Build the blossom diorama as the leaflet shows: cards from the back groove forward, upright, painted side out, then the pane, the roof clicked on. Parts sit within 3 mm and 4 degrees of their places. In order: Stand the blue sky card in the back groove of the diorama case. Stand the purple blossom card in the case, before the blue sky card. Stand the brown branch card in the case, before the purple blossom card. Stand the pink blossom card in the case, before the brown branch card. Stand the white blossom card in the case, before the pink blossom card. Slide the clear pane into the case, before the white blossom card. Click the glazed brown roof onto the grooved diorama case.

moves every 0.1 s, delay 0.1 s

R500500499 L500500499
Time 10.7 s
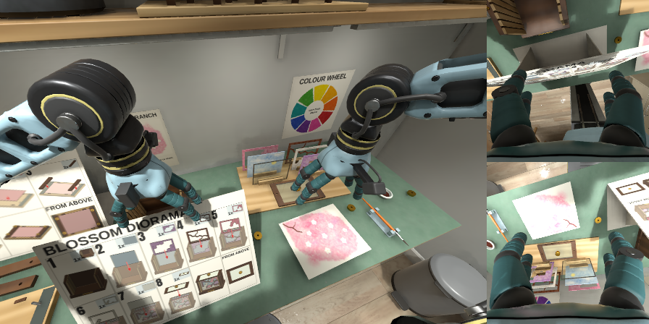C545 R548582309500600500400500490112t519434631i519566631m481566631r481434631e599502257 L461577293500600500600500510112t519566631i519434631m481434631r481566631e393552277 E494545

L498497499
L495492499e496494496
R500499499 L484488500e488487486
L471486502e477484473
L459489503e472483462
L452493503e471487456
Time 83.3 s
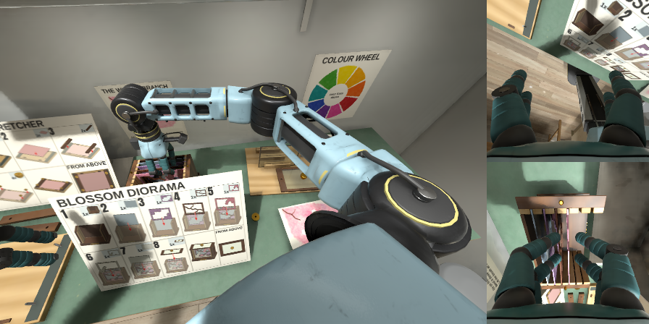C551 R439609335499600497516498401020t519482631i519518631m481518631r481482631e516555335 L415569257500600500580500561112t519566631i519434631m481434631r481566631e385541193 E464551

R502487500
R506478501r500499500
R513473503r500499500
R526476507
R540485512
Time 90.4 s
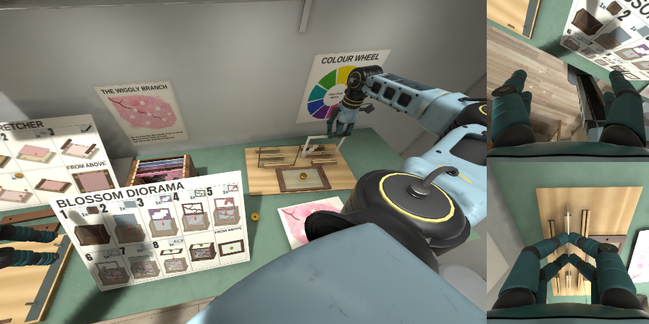C551 R590615384500600500508500400000t519496629i519507630m481507630r481496630e604550309 L415569258500600500580500561112t519566631i519434631m481434631r481566631e384541193 E464551

R500492499
R500484499
R500471499
R499458498
R499446498
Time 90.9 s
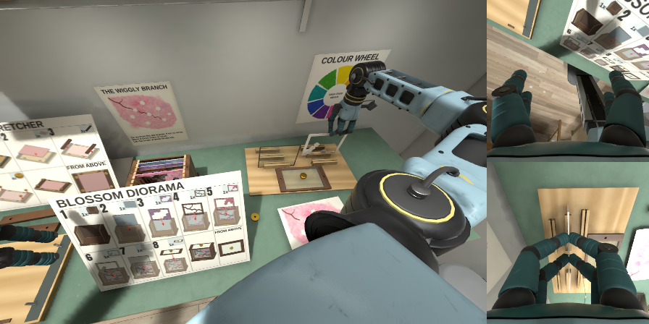C551 R591612383501600500506500400000t519496629i519507630m481507630r481496630e603552307 L413571261500600500581500559112t519566631i519434631m481434631r481566631e380543197 E464551

R499438498
R500437499
R500441499
R500453499
R499467498
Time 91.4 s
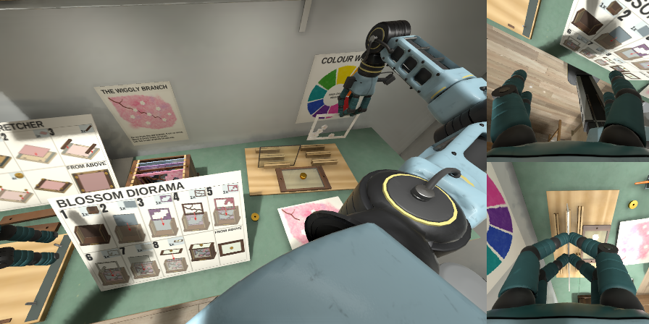C551 R590585384500600500508500400000t519496629i519507630m481507630r481496630e602548311 L415569258500600500580500561112t519566631i519434631m481434631r481566631e384541193 E464551

R499481498
Rt500522485i500463470
hold
hold
hold
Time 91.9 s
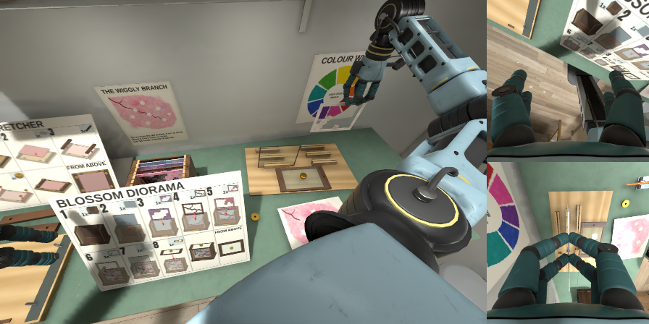C551 R590579384500600500508500400000t519496629i519507630m481507630r481496630e602548312 L415569258500600500580500560112t519566631i519434631m481434631r481566631e384541193 E464551

R495499497
R488499494
R476499490
R465499486
R453499482
R444499480499499501500
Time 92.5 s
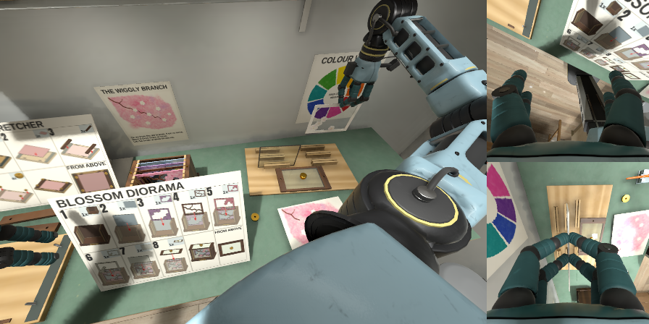C551 R584581381501600500506500400000t519496629i519507630m481507630r481496630e601550310 L413571261500600500581500559112t519566631i519434631m481434631r481566631e380543197 E464551

R438499478
R435499476
R434499476499499501500
R434499475
R434499475499499501500
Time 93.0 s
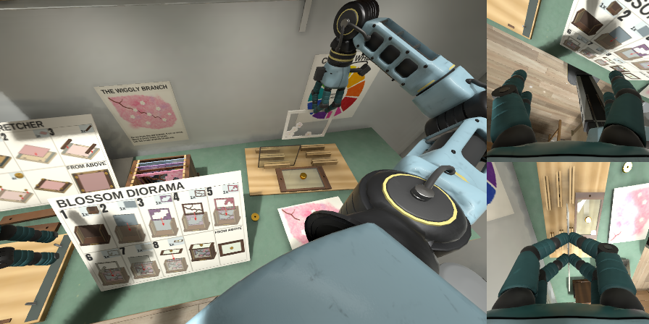C551 R556579372501600500510500400000t519496629i519507630m481507630r481496630e599548315 L415569258500600500580500561112t519566631i519434631m481434631r481566631e384541193 E464551

R434499476499499501500
R434499476
R434499476499499501500e471499528 Le500501500
R434499476499498501500e467497528
R434498476
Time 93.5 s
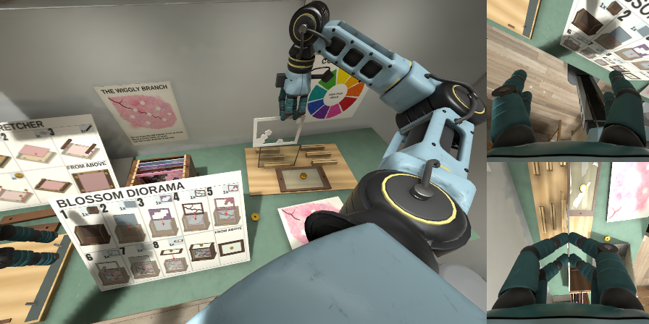C551 R529579362501600499511499401000t519496629i519507630m481507630r481496630e588549326 L415569258500600500580500561112t519566631i519434631m481434631r481566631e384541193 E464551

R434498475
R434499476500499501500
R434499476
R434499476500499501500
R434499476499499501500e446493518
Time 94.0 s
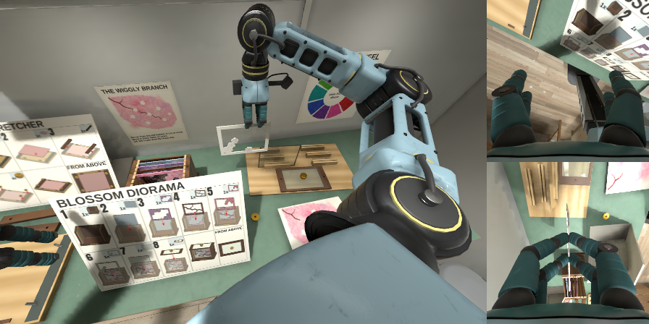C551 R501579352501600498513498401000t519496629i519507630m481507630r481496630e569548337 L415569258500600500580500561112t519566631i519434631m481434631r481566631e384541193 E464551

R434499476t500522486i500463468m500462469e443488514
R434499476500499502500e442488510
R434499476500499502500e440490506
R434499476500499502500e439490501
R434500476500499501500e436491496
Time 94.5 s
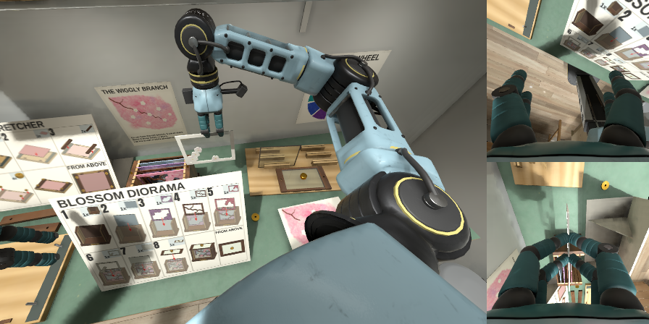C551 R474579342501600497514497401000t519496629i519507630m481507630r481496630e545544341 L415569257500600500580500561112t519566631i519434631m481434631r481566631e384541193 E464551

R435500476500499501500e438495492
R436500476e438495487
R442500478
R451500481
R463500486
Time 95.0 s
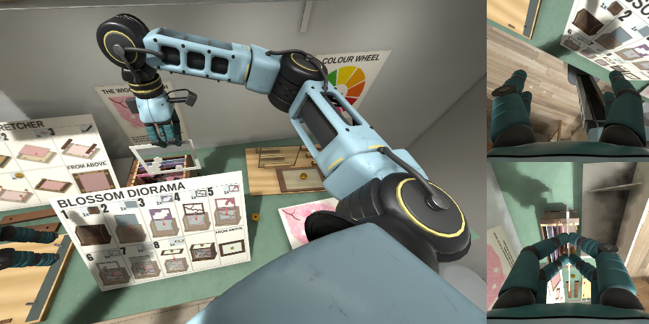C551 R450579334501600497515496401000t519496629i519507630m481507630r481496630e524541337 L415569257500600500580500561112t519566631i519434631m481434631r481566631e384541193 E464551

R475500490
R486500495
hold
hold
hold
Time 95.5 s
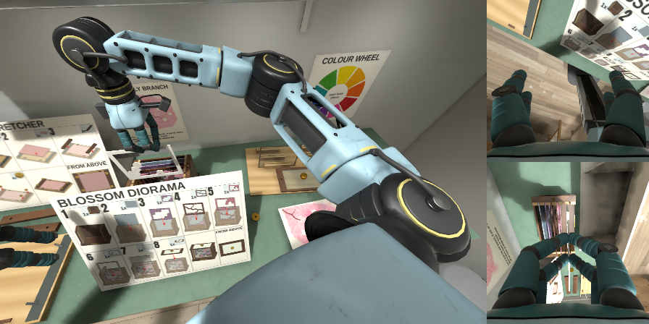C551 R439579330501600497515497401000t519496629i519507630m481507630r481496630e514541333 L415569257500600500580500560112t519566631i519434631m481434631r481566631e385541193 E464551

hold
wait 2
R503499500
R504499500
hold
Rt500521487
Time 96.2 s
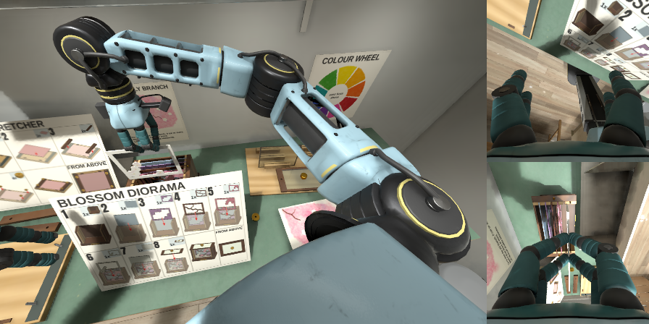C551 R440579330500600497515497401000t519496629i519507630m481507630r481496630e515541333 L415569257500600500580500561112t519566631i519434631m481434631r481566631e385541193 E464551

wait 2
R501500500
R502501502
R502502503500499500500
R502503504
R502504503
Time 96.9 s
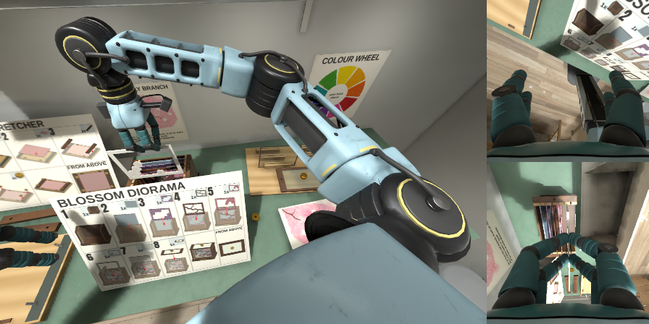C551 R440580331500600497515497401000t519495629i519507630m481507630r481496630e515541333 L415569257500600500580500561112t519566631i519434631m481434631r481566631e385541193 E464551

R502505502
R502505501
R501506500
R501506500
R501506499
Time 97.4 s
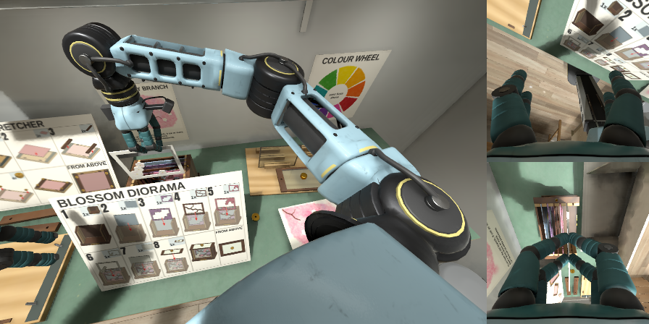C551 R440582331500600497516497401000t519495629i519507630m481507630r481496630e515542333 L415569257500600500580500561112t519566631i519434631m481434631r481566631e385541193 E464551

R502504499
hold
hold
R501500500
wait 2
R502504499
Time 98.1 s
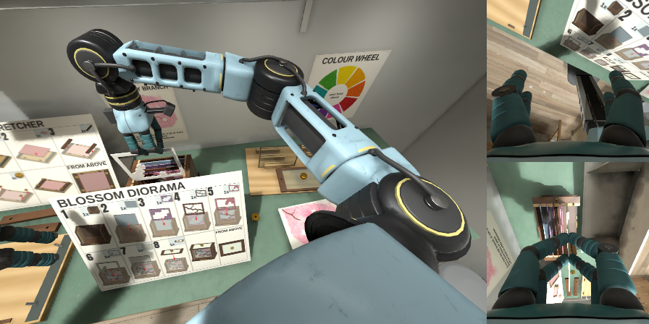C551 R440583331500600497516497401000t519495629i519507630m481507630r481496630e515543333 L415569257500600500580500561112t519566631i519434631m481434631r481566631e384541193 E464551

R502510499
R502520500
R502529500
R501537500500500501500
R502541500
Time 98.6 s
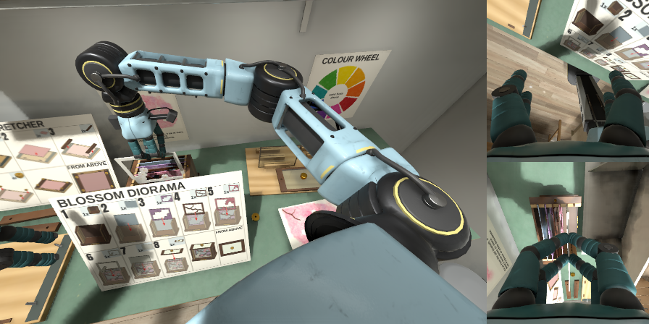C551 R440591332500600497516497401000t519495629i519507630m481507630r481496630e516547334 L415569257500600500580500561112t519566631i519434631m481434631r481566631e384541193 E464551

R502542500
R502539499
R501531499
R501522499
hold
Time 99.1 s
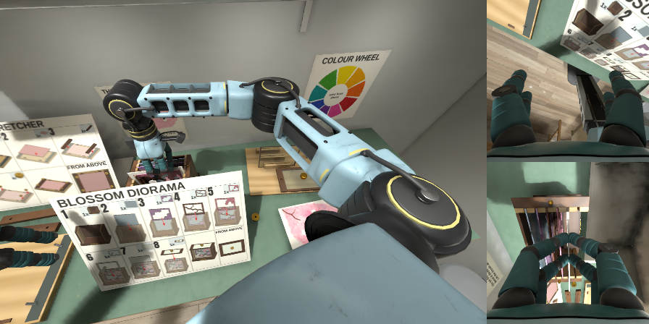C551 R440607331500600497516497401000t519495629i519507630m481507630r481496630e517554335 L415569257500600500580500561112t519566631i519434631m481434631r481566631e384541193 E464551

R501505500
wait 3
Rt500516491i500469478m500469478r500530479
Rt500506497i500488494m500488494r500511494
R501499499501500500500t500499500i500501500m500501500r500499500
Rt500497500i500503500m500503500r500497500
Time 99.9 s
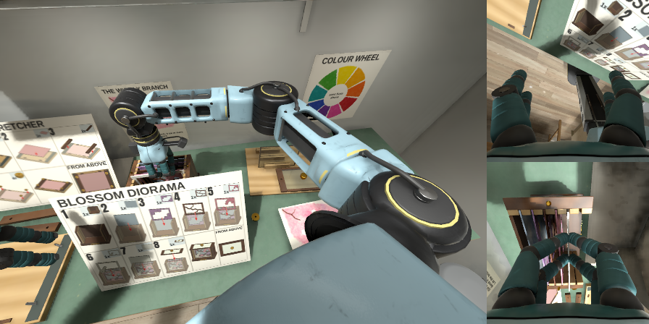C551 R440609332500600497516497401000t519495629i519507630m481508630r481495630e517554335 L415569257500600500580500561112t519566631i519434631m481434631r481566631e384541193 E464551

Rt500495500i500505500m500505500r500495500
Rt500490501i500510500m500510500r500488500
Rt500490501r500488500
R502500500t500493501i500506501m500505501r500492500
hold
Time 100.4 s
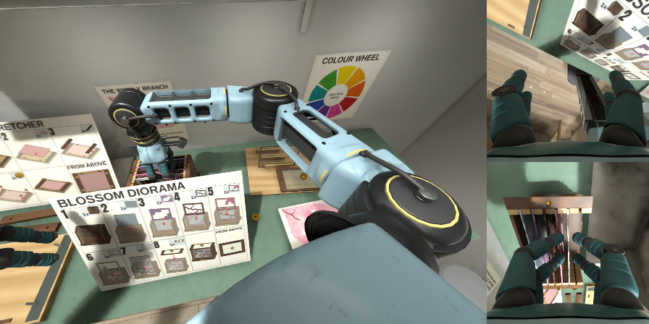C551 R440609331500600498516498401017t519484630i519517630m481517630r481484631e517554335 L415569257500600500580500561112t519566631i519434631m481434631r481566631e385541193 E464551

hold
hold
hold
R501494499t500498500i500501500m500502500r500499500
R502487500
R506478501
